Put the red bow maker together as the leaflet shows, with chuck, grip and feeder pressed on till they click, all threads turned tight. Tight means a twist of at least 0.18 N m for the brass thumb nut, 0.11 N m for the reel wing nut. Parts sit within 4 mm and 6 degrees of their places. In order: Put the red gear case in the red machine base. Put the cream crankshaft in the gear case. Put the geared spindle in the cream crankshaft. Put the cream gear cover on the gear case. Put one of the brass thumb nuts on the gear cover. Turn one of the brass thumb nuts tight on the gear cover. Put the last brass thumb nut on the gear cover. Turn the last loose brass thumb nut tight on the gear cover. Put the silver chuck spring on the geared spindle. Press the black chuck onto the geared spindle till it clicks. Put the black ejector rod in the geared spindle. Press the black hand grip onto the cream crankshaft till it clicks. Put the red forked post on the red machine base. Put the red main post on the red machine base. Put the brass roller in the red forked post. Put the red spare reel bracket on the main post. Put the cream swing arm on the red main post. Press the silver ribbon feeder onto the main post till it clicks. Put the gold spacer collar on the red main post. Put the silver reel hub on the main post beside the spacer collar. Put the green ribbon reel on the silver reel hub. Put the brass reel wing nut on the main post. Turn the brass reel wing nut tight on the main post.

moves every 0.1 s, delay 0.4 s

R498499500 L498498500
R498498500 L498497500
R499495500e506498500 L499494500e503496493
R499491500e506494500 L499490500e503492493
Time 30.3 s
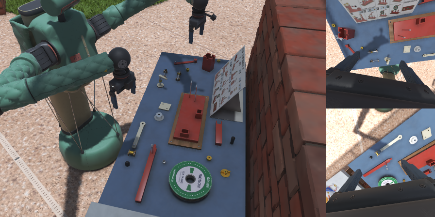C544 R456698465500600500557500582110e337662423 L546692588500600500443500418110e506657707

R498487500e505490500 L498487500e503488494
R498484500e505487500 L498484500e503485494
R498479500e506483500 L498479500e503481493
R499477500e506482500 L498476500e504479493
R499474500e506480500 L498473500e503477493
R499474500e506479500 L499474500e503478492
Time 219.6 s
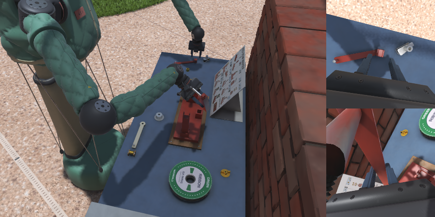C544 R551719482571564471433551447028e443652395 L559768660505597525597500478047e486638720

R501497523486487500500
R499497525486487500500
R496499526486487500500
R495499527485487500500
R492502527486488500500e522495520
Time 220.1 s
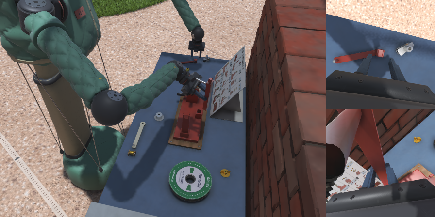C544 R554717493578558475450533420028e452647401 L559768660505597525597500478047e486637720

R490504526486488499500e521495520
R490507520489491499500
R493509511493494500500
R496508504497497500500
R497506500
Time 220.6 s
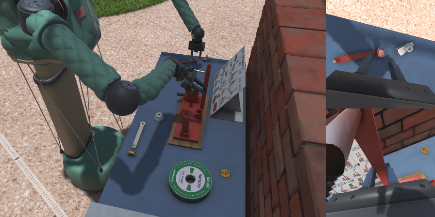C544 R552719509583551480473507404028e464643411 L559768660505597525597500478047e486637720

hold
hold
R498497500499500499500
hold
hold
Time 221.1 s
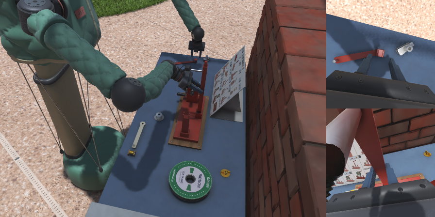C544 R550724512584550481478500402028e466644413 L559768660505597525597500478047e486637720

R500503499
R500508499
R499509499500500500500
R499505499
R499501499
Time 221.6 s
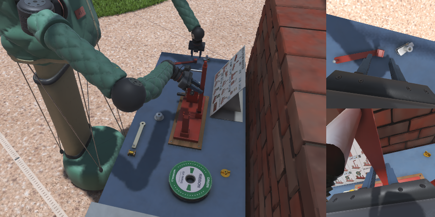C544 R551725512585550481478500402028e466645414 L559768660505597525597500478047e486637720

hold
hold
R499508499
R499517499
R498519499
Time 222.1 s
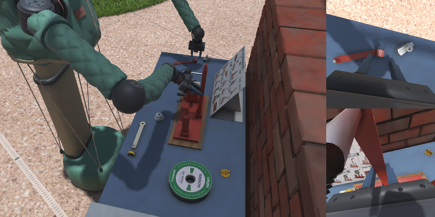C544 R551728512584550481478500402028e466647414 L559768660505597525597500478047e486637720

R499511499
R498507499
R498504499e504504506
R498502499e504502505
Re504499504
